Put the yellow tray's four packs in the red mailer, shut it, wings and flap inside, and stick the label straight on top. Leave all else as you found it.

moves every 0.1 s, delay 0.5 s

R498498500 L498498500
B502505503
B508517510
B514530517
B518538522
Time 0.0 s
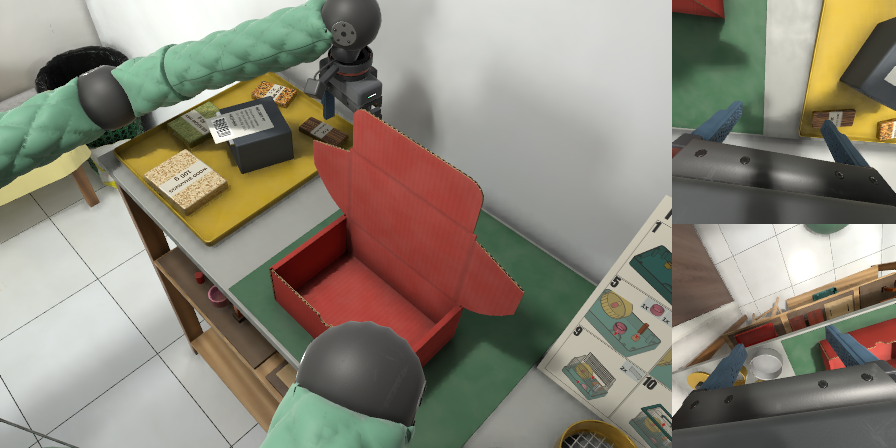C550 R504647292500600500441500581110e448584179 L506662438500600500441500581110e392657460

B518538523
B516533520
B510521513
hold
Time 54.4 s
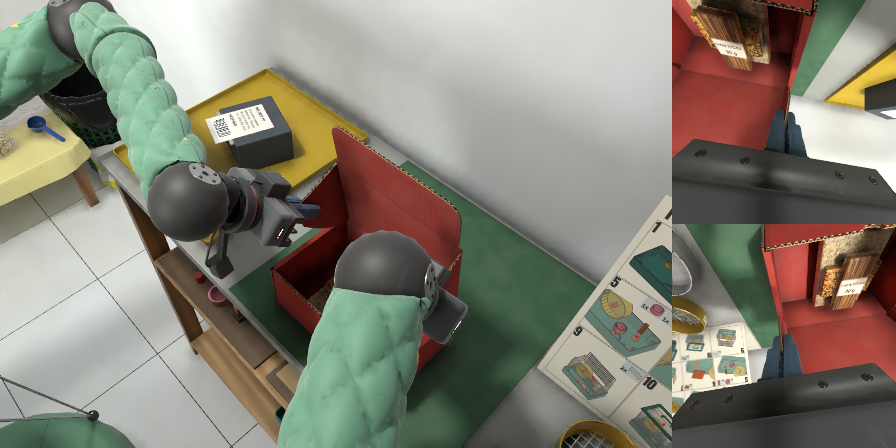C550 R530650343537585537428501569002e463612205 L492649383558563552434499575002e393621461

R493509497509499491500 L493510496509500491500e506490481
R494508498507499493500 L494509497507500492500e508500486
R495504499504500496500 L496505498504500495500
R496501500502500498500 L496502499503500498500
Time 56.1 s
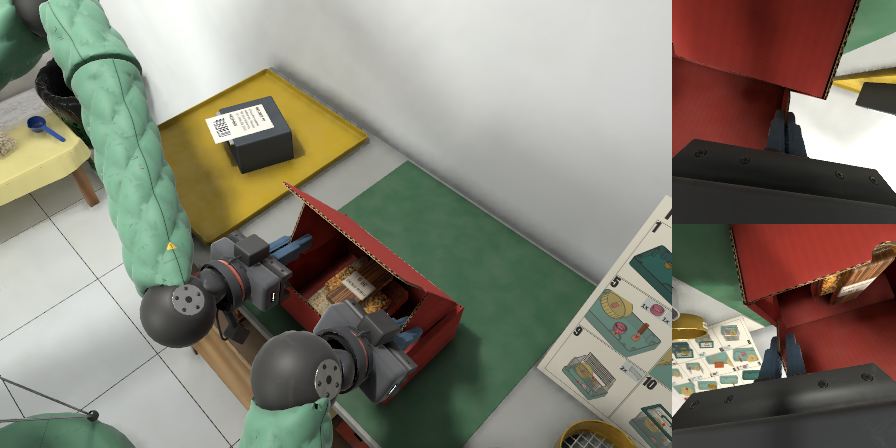C550 R524658340561557555436495577019e463670196 L489658377566526570426505567002e396599442

hold
hold
hold
R498498499
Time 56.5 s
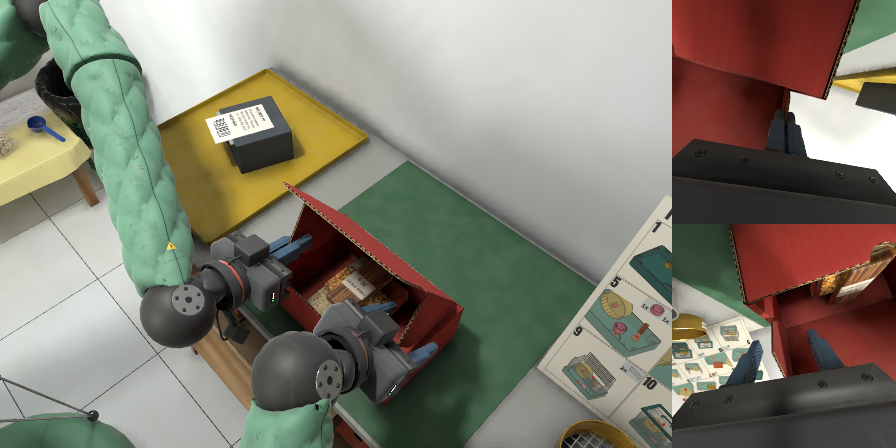C550 R524658340561557555436495577074e463671196 L489658377566526570426505567002e396599442

R495496497
R490491493
R485485488499500500500
R480479485499500501500
R479476485498499500500 L498499500
R483478489495495498500
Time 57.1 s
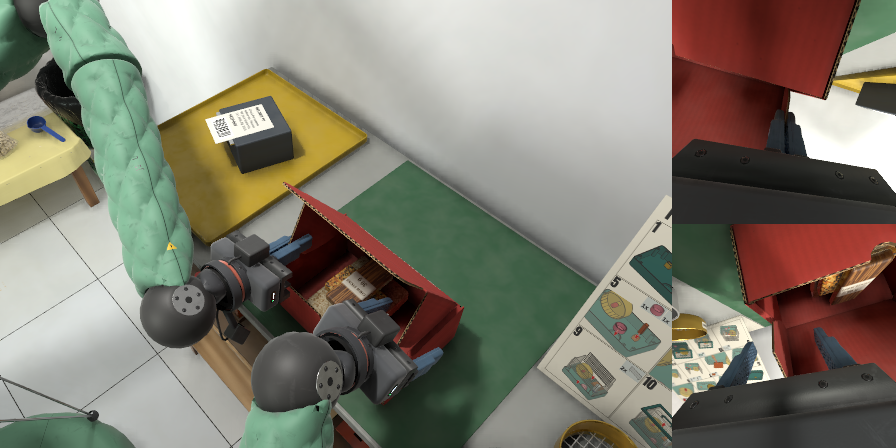C550 R524658339561557555436495577080e462672196 L489658377566526570426505567002e396599442

R487482493492491496500
R491485496490489494500
R493486498489487493500
R493484498488486493500
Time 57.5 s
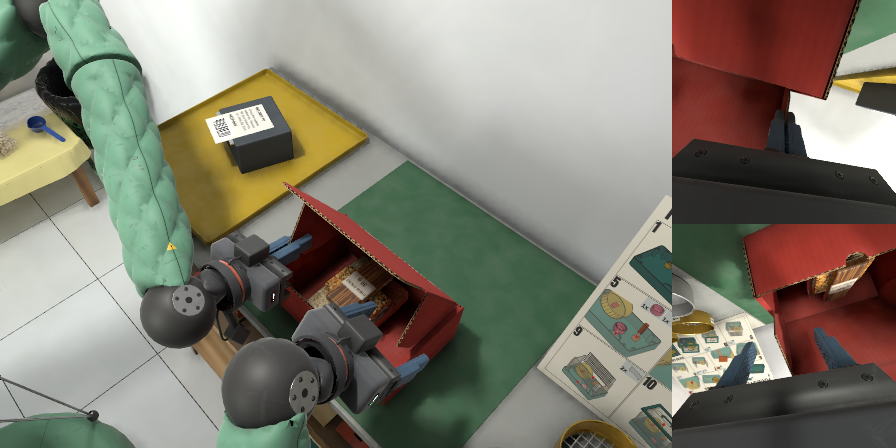C550 R517651334561558555436495576080e462678196 L489658377566526570426505567002e396599442

R491481497486484493500
R490479497484482491500
R490476496483480490500
R489475496482479490500
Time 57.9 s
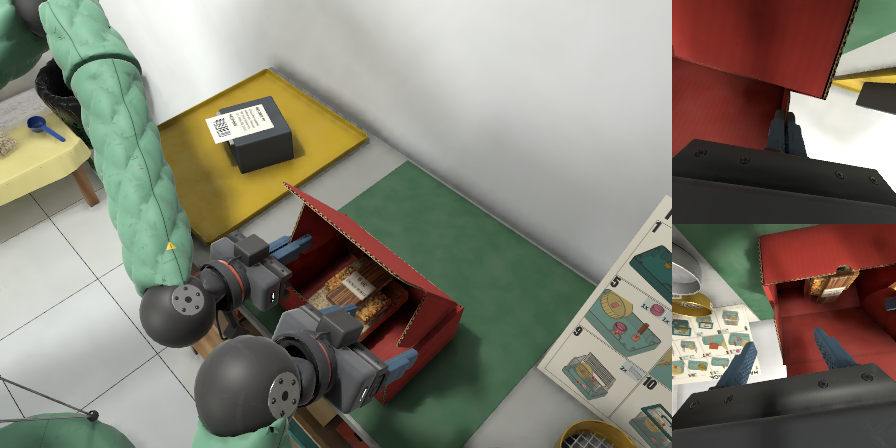C550 R513644331556561556424512564080e462676196 L489658377566526570426505568002e396599443

R490476496482479490500
R490476496482480490500
R490476496482480490500
R490477497482479490500
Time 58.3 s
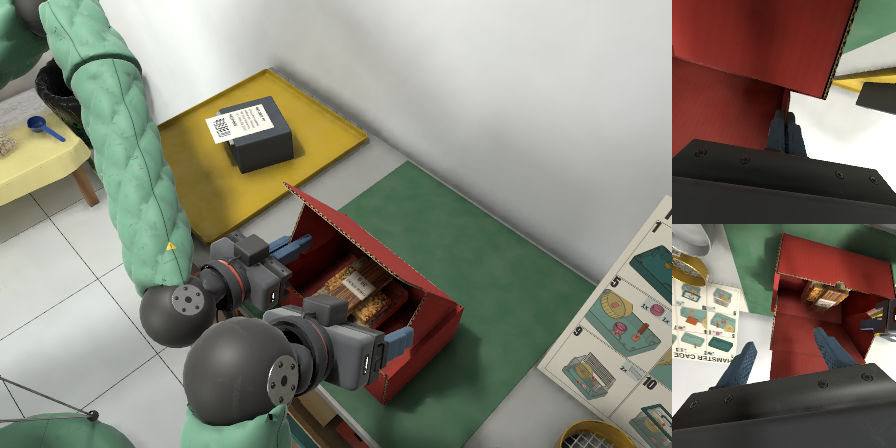C550 R509635329550567555413535536080e463665195 L489658377566526570426505568002e396599443

R492478498482479490500
R493480500483480490500
R494481504482480492500e497459505
R496481508482482496500
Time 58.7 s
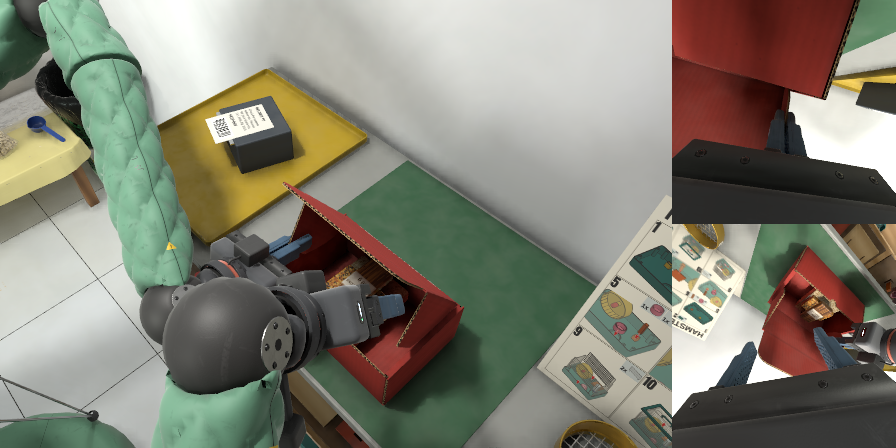C550 R506627328545573551414551502080e462652194 L489658377566526570426505568002e396599443

R498481515483486500500
R501483524486493506500
R504487530488499511500
R506490535488500514500
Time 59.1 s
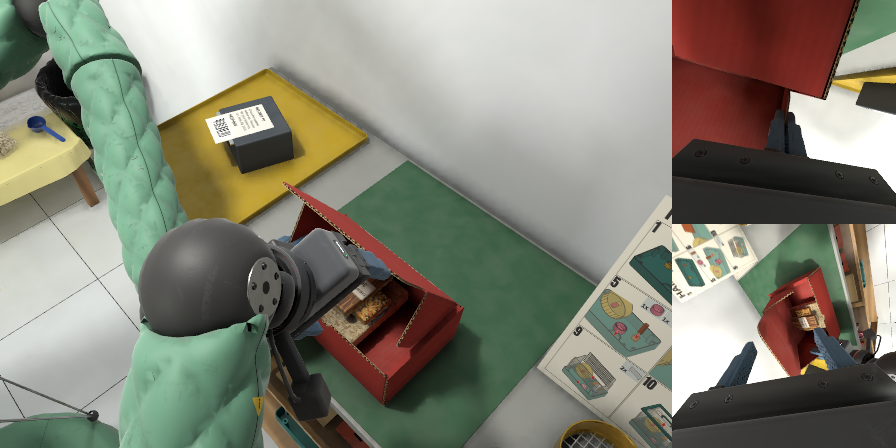C550 R503618327541580544428558461080e460635194 L489658377566526570426505568002e396599443

R509494539487500515500
R510502540488500512500
R511511539491500509500
R511520533495500506500
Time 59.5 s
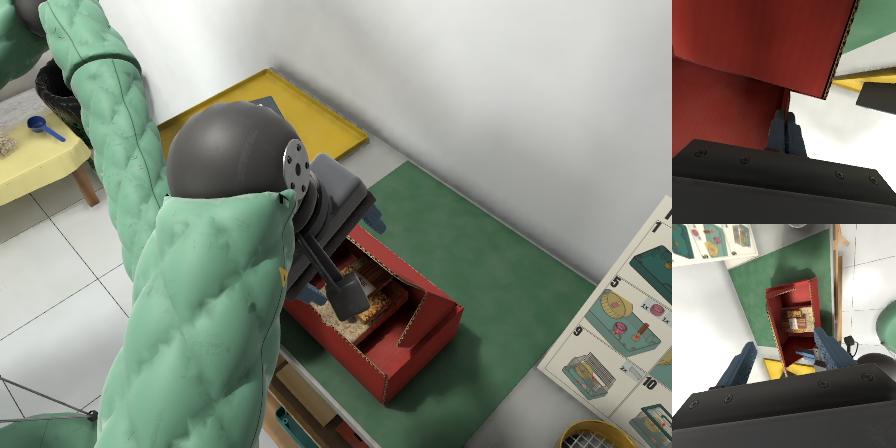C550 R504611337529592527434540436080e457598207 L489658377566526570426505568002e396599443

R510526528496500504500
R503526516497500503500
R493522501
R486519490
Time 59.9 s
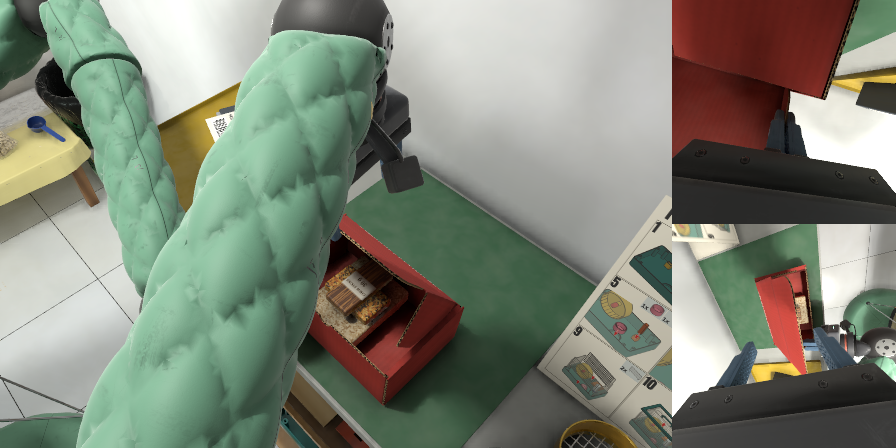C550 R508611353512599511429516432080e459579226 L489658377566526570427505568002e396599442

R485518488
R488521490
R491524493
R493525496500500501500
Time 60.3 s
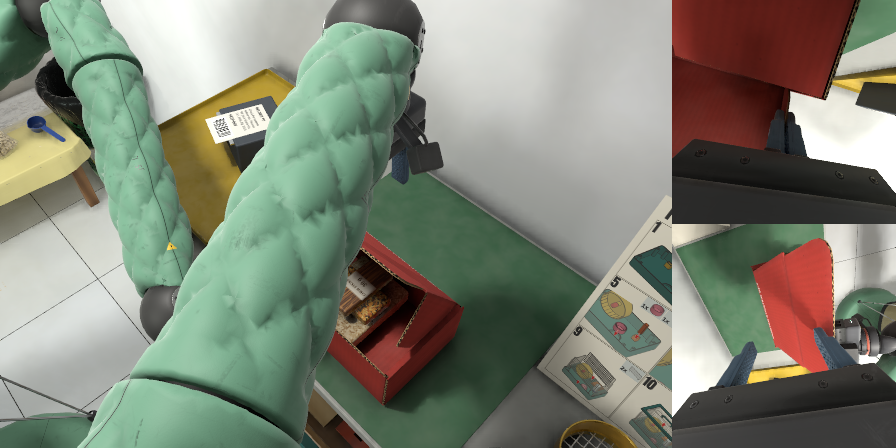C550 R510624362505600505428507431080e464575240 L489658377566526570426505568002e396599442

R495526498499500502500
R499526501497500502500
R502525504497500503500
R505522506497500503500
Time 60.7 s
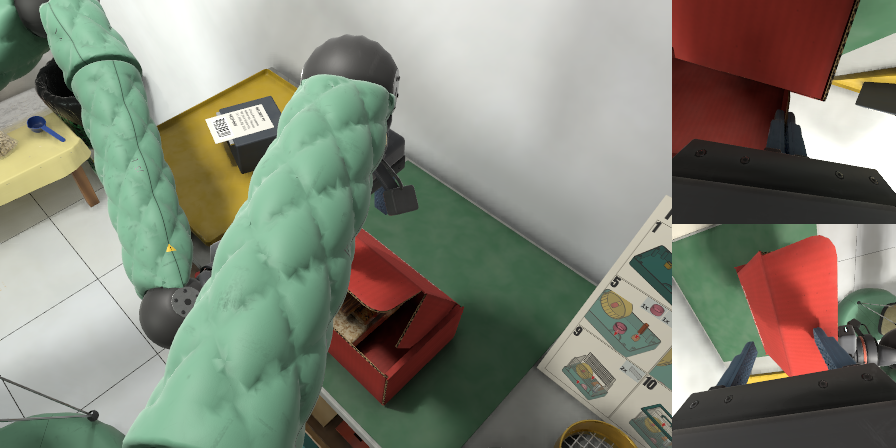C550 R506632358506600506428508431079e464578235 L489658377566525570426505568002e396599442

R506516507498500502500
R504509505499500501500
hold
R500501501
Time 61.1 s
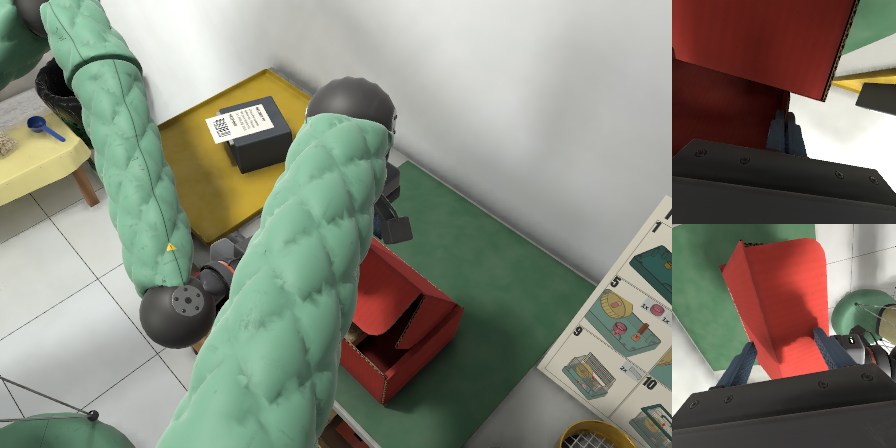C550 R506643358502600503428504431080e467581235 L489658377566526570426505568002e396600442

hold
L498498499500500499523
R500500501
hold
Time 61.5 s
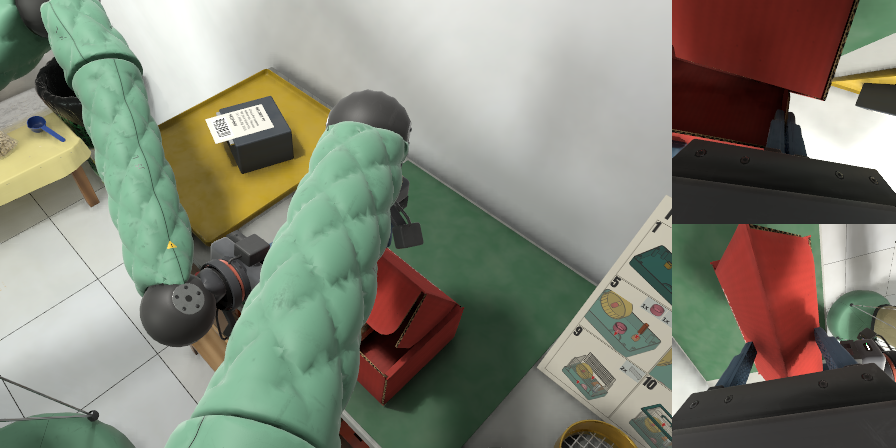C550 R508649360499600499428498431081e469581240 L489658377566527570427505568002e396600443

hold
hold
L495497496
L489494490e502493489
L482491483e498476478
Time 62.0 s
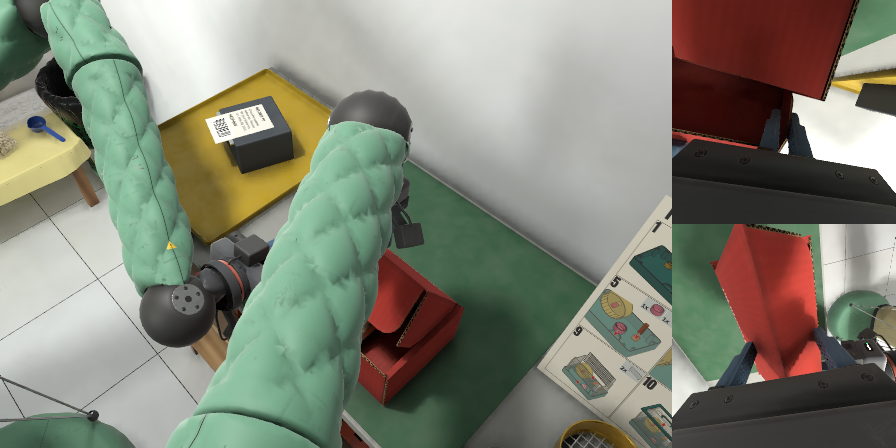C550 R508649360499600499428498431081e470581241 L489658377566526570427505568023e396600443

L476489476e495463468
L473490482499500500500e492469478
L475493497497502501500e490487503
R499501502498500501500 L477497516492506502500e482501535
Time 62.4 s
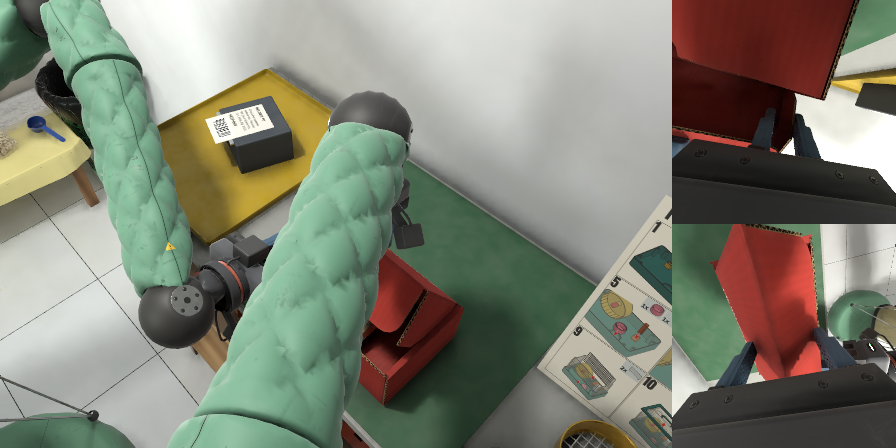C550 R508649360499600499428499431081e470581240 L489658376566526570427505568025e396600442

R498502502496500504500 L476500532486510502500e471510563
R497505501498500502500 L477501538483512502500e465526579
R496508498503500496500 L479501536484512501500e463533576
R496510495507500493497 L481502533485512501500e458532569
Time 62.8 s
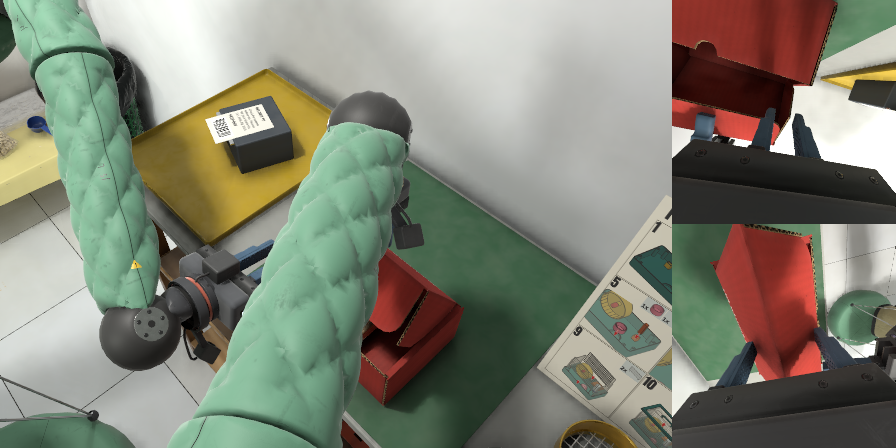C550 R508649360499600500428499431081e470581240 L480655368567526570427506568025e393586432

R496511494509500492500 L481501533485513502500e449532568
R495512495509500491508 L480501536484513502500e442535565
R495512496508500490500 L479501539484513502500e436539563
R495512497507500491500e502520482 L480501538484513502500e434540555
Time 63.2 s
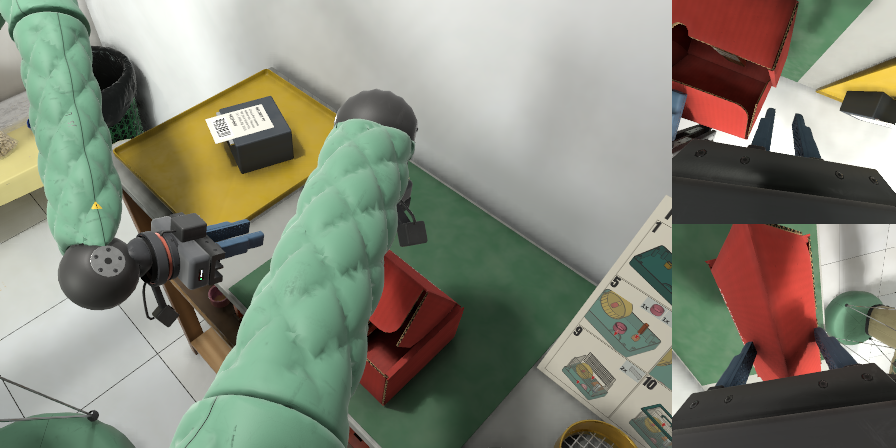C550 R508651360496600497428495431081e470581243 L470654379574539554436517575025e380589457

R496511498507500493500e503520485 L481502539483513502500e431540548
R497512497505500495500 L480501541482514502500e425540542
R497510498 L479501542482514502500e425537534
R497507499497500504500 L478502543482514502500e428534525
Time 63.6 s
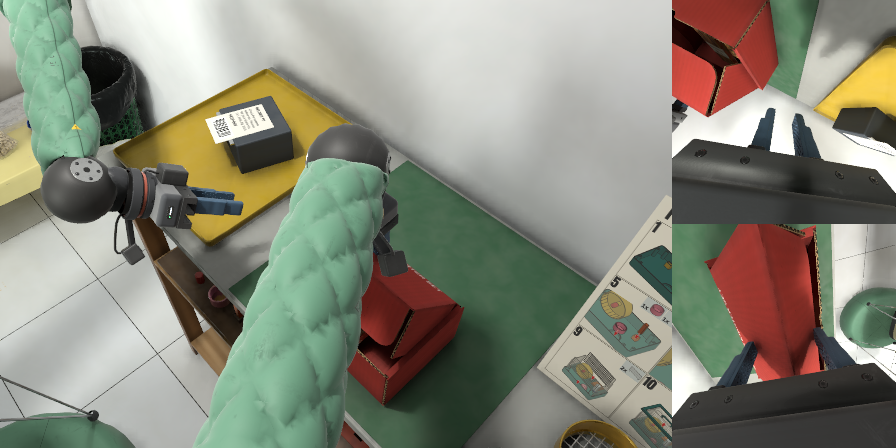C550 R507655358508599509428513432079e469587232 L461656394581551529450534580025e357601486

R497505498494500507500 L479501542482514502500
R497505498493500507500 L482500539483513502500e446537514
R498504498494500506500 L484500537484512502500e460546510
L484502536485512502500
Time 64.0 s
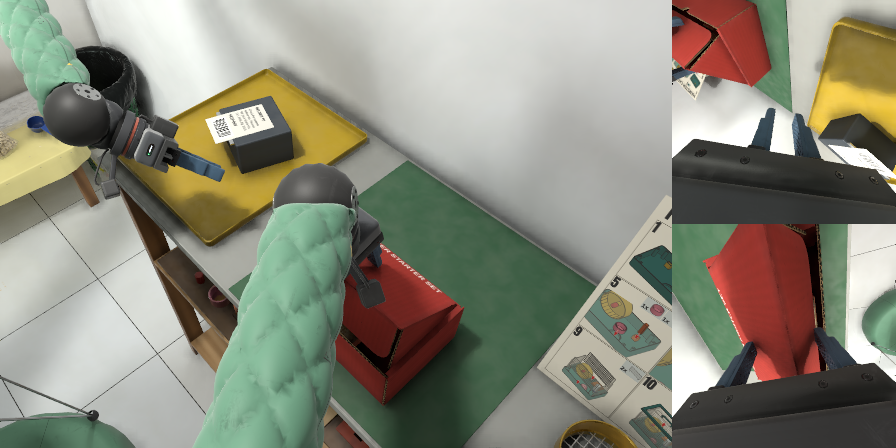C550 R506660358520596520430528434081e469595224 L452657411582557498465553577025e325617507

R499502499498500502500 L484502537485513501500
L484502539484513501500
L484503542482514502500
L486506544482515502500
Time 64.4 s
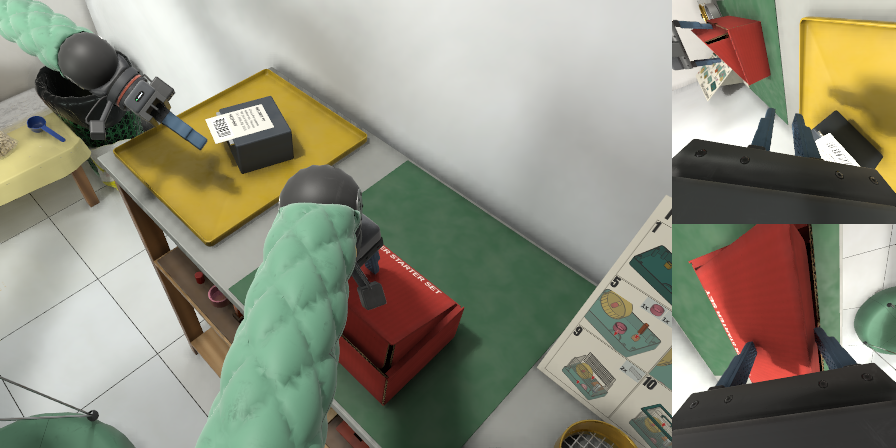C550 R504663357513598513429519432081e470593227 L442658431576554464479573565025e291637517

L490510544481515502500e501542498
L497516538482514502500e515544496
L506523526483514501500e529553494
L512525510485512501500e536555491
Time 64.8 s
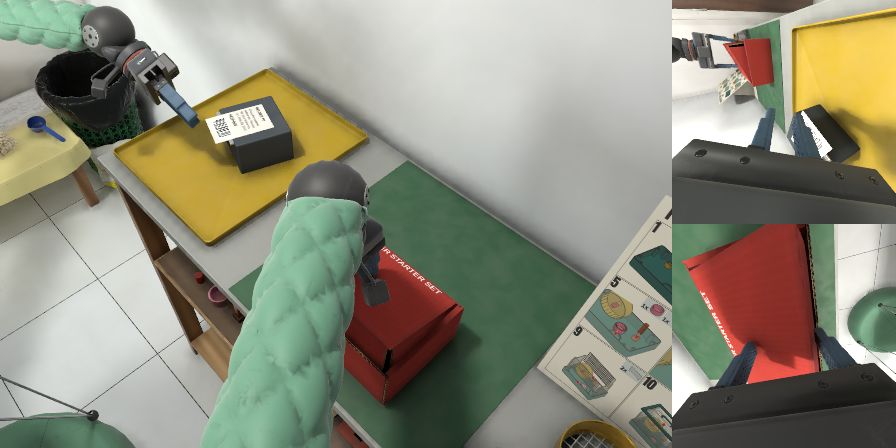C550 R504663357511599512428516432081e470592228 L436659445568546442487585551025e281652518

L512518497490508502500e533547490
R499500500 L507508491494505501500e524531492
L502502494e513514496
L500499498500501500500e508506498
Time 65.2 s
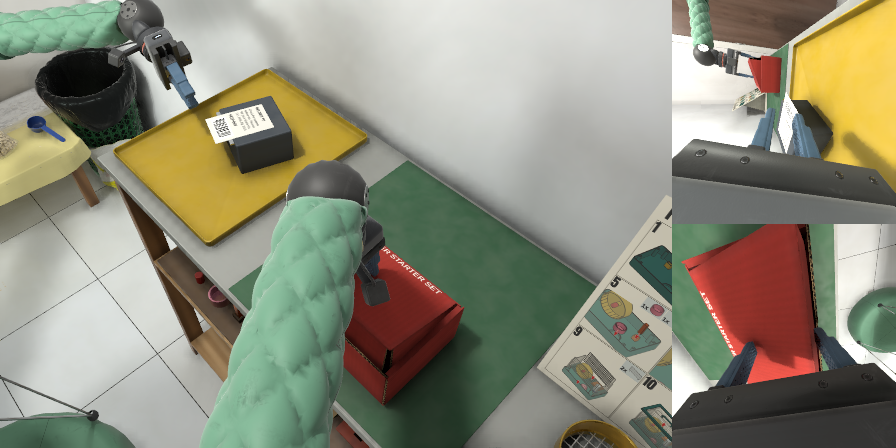C550 R504663357511599512428516432081e470592228 L432663465552528419493596528025e280671517

L499499499
hold
hold
R495494496499499501529 L502499493e510509497
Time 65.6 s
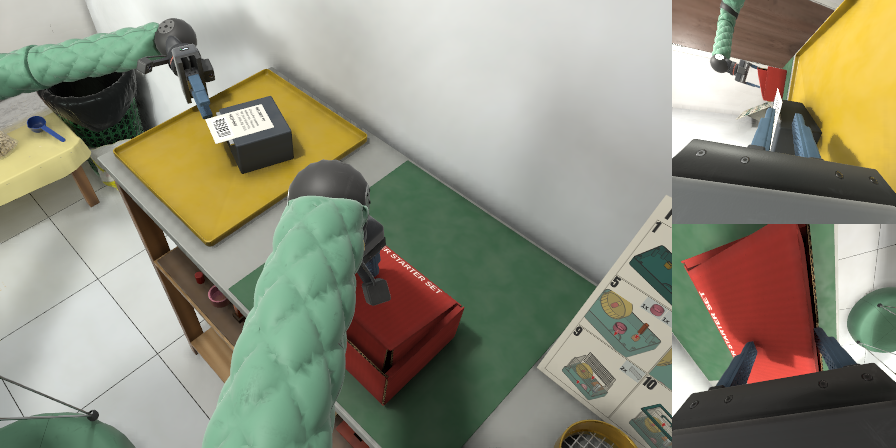C550 R504663357511599511428516432080e470592228 L437671466540513409495599512025e291690513

R491488492 L505499485e515518494
R487481488500500500500 L507498481
R483477485 L506497482
R480480483 L505499484
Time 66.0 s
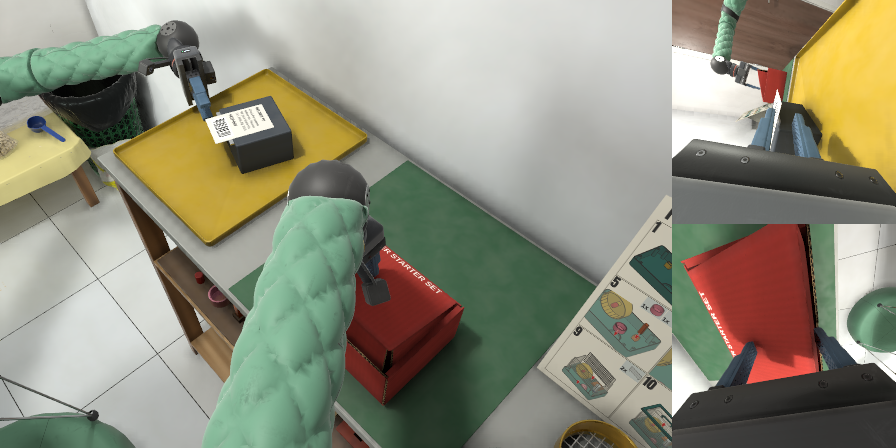C550 R504663357511599511428516432080e470592228 L437672466539514409494599513025e292690513

R480488483 L503499488
R484501486 L502499493
R489512490 L500499498
R494518495
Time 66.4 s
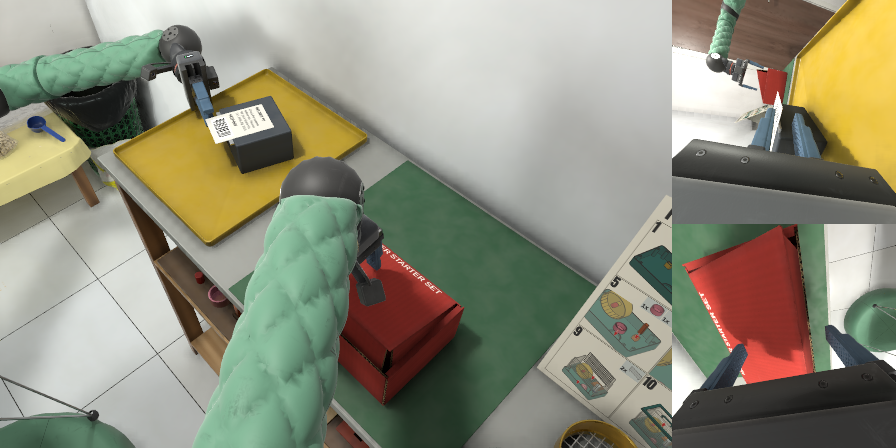C550 R501658353511599511429515432109e467594222 L440671460539514409494599513025e296695512

R497518499
R498518500
R498518500
R498515500
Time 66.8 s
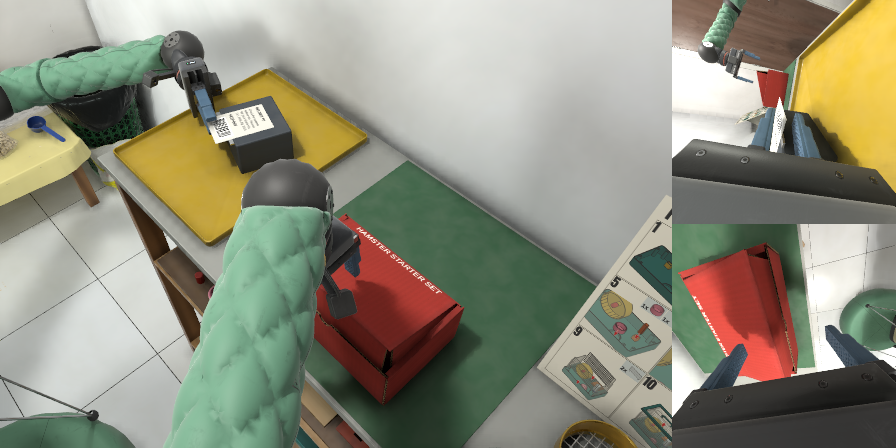C550 R494655347511599511429516432109e465597216 L441671455539514409494599513025e298695511

R498511500
R499509500
R499507500
hold
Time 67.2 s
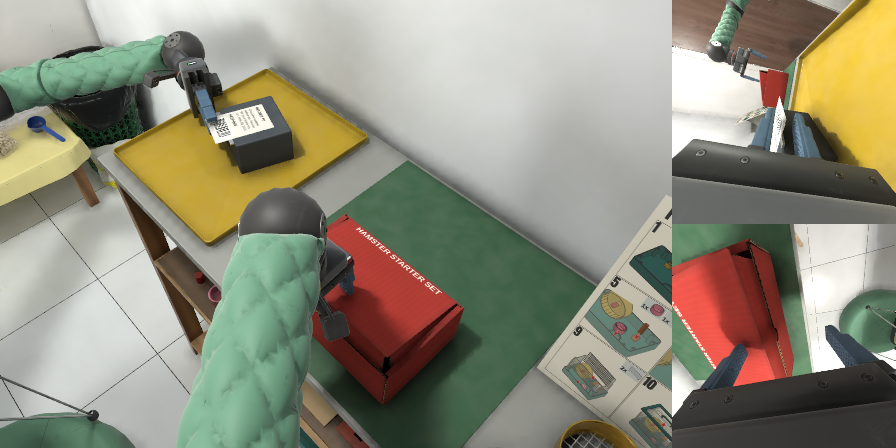C550 R493663346511599511429515432109e466601215 L441671455539514409494599513025e298696511

R499500500
hold
hold
R499492500500500500460 L499499500500500500475
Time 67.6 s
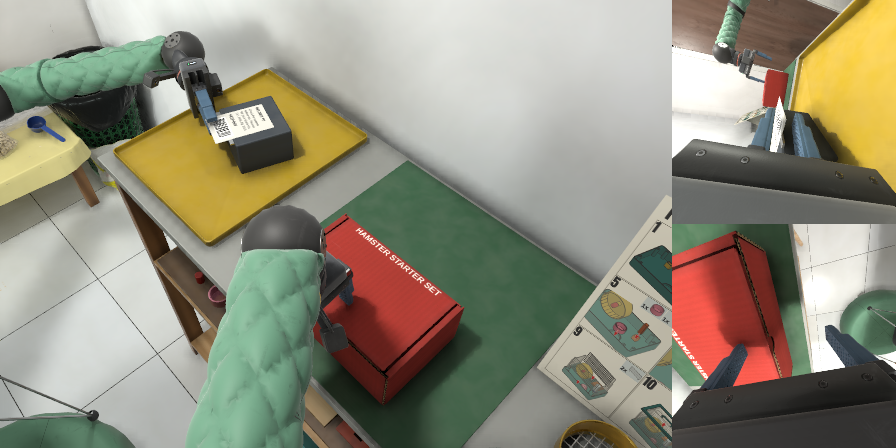C550 R493669345511599511429515432109e467602215 L441672455539514409494599513025e298696511

R499483500500500500460
R500474502500500500460
R501470506500500501460
R505472513500500503460
R509477519501500505460 L498501500
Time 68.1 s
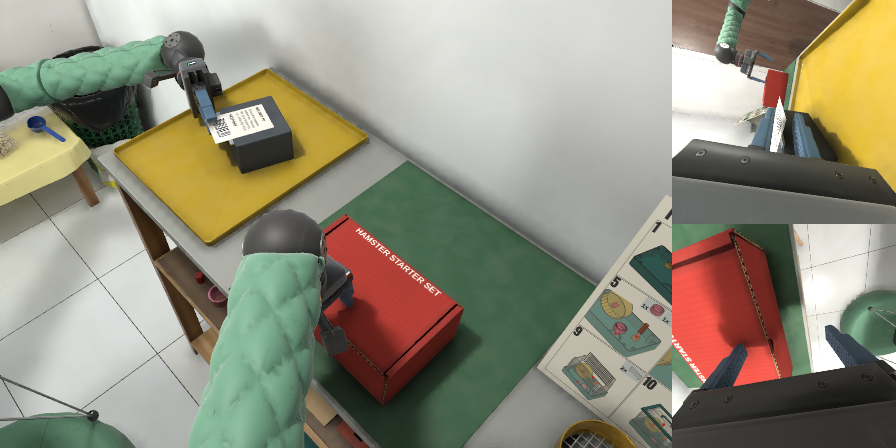C550 R493670346511599511429515432109e467603215 L441671455539514409494599513025e298696511

R512483523502500507473 L499495501
R514486524502499507500 L501488501
R514486525502499507500 L502480502
R513486526502500507500 L503478502
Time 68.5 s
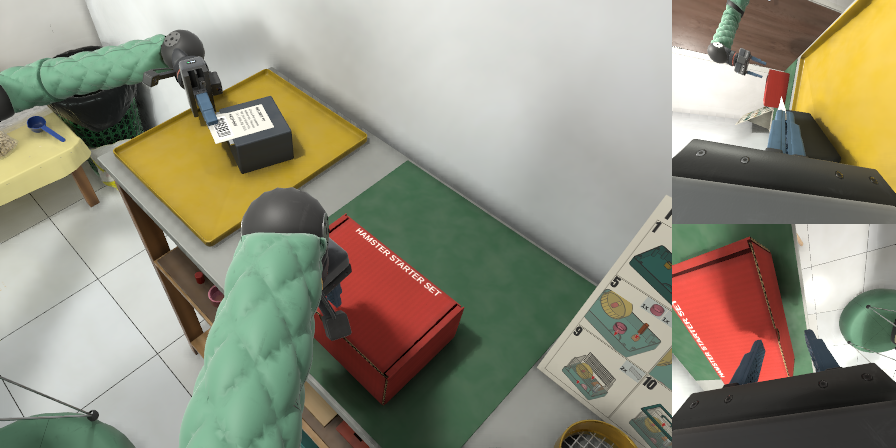C550 R494659347510599511428515432035e466596218 L442671455540514409495599513000e298696511

R513487526503500506500 L502477502e510490502
R513487525503500506500 L502477501e509489502
R513486524502500507500 L504476499500499500500
R512487524502500506500 L506477494499498500500
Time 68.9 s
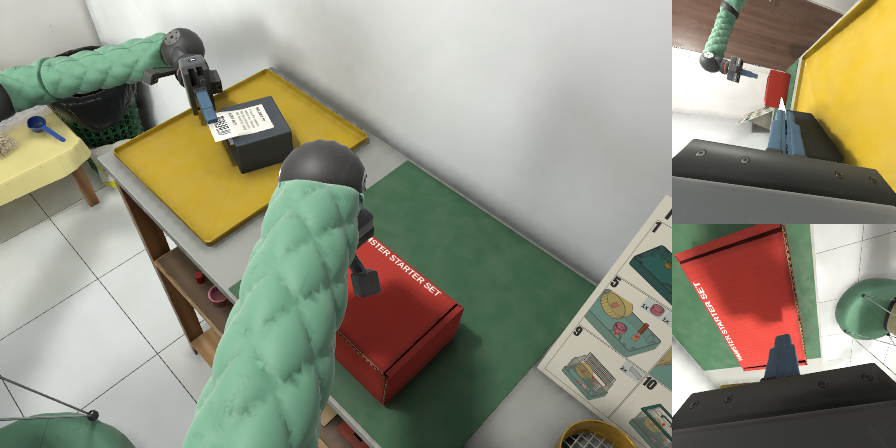C550 R499653356501599513428509432000e468591226 L442669455539514409495599513000e299695511

R510490520502500505500 L511477481498497500500
R506492513502500503500 L516479469498496501500e522494498
R502495505 L518482462498496501500e524491498
L518484460498496501500
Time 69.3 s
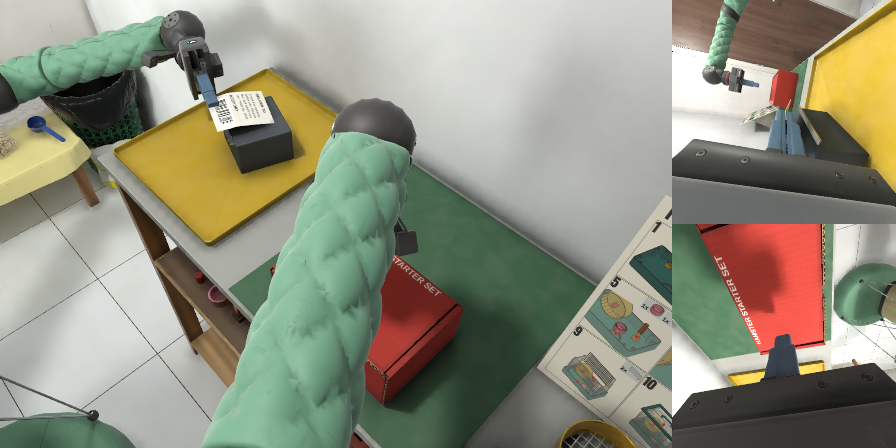C550 R505648368490598516427504432000e472586238 L444659456539514409494599513000e302690513

R499498499500500500500 L518488459498496501500
R499498501 L519490460498495501500
L519492459498495501500e526494495
R498499500 L519493458498495501500e526491495
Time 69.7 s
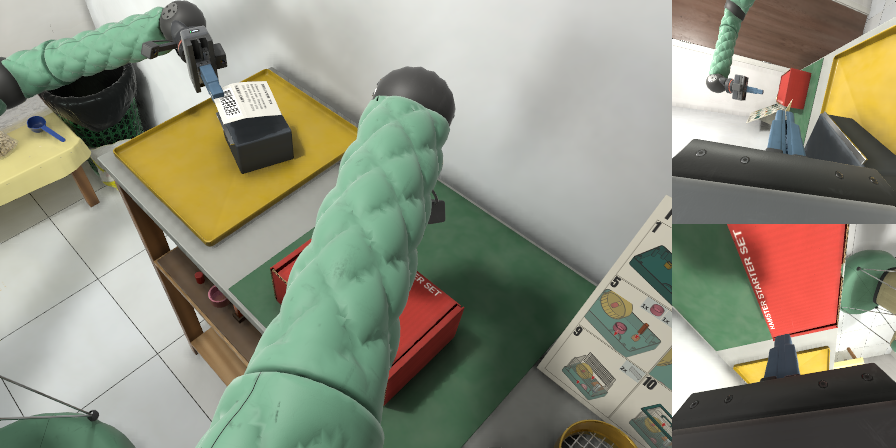C550 R510644376482597518427500431000e475584247 L449650449543513410493599510000e308686513

L518496459498495501500e528492493
L518498459498496501500e529492492
L518501460498496501500e528491492
L518503459498495501500e529489491
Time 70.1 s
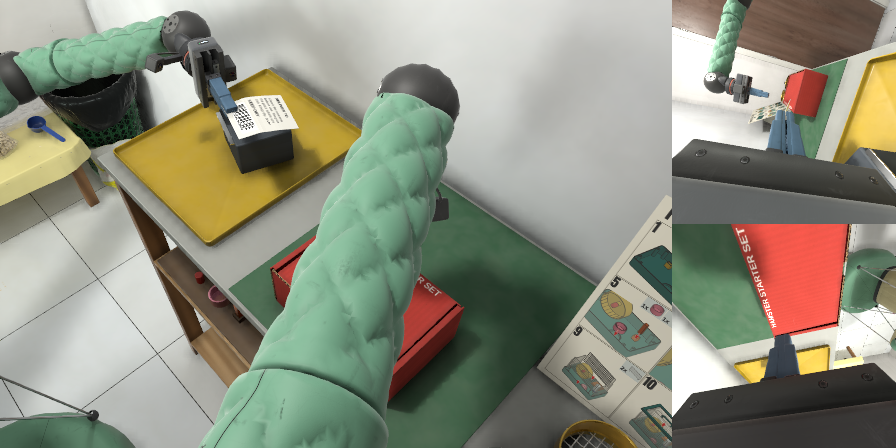C550 R511644377482597519427500431000e475584248 L458645431548511413490599507000e318683511

L518504459498495501500e528488491
L518503459498495501500e531483489
L518503459498495501500e530479489
L519503458498495501500e532474487
